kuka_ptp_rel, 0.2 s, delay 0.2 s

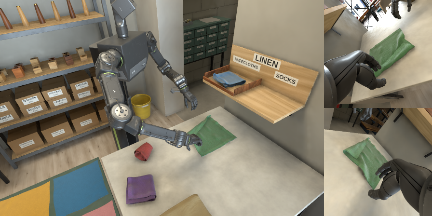R joints 50 45 -79 70 117 -37 -72, 536 -197 84, 5 13 -99, 40 91 14, 42, tips 12 12 104, 18 67 105, 3 67 105, -10 67 102, -23 69 92. L joints 7 32 -40 119 10 -65 30, 421 100 119, 4 -1 -100, -93 36 -4, 28, tips 13 -20 104, 17 -60 105, 4 -62 105, -10 -62 102, -23 -64 92. Torso joints 830. Base. Camera 756 -932 907, -38 72 -58, 90 42 -8

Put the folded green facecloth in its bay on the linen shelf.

R: PTP_REL {A1 0.21, A2 -2.19, A3 0.47, A4 -2.97, A5 0.04, A6 -0.76, A7 -1.02}
R: GRIP(42.5)
L: PTP_REL {A1 3.17, A2 -3.53, A3 -2.11, A4 -4.62, A5 1.59, A6 -0.17, A7 -2.55}
L: GRIP(32.5)
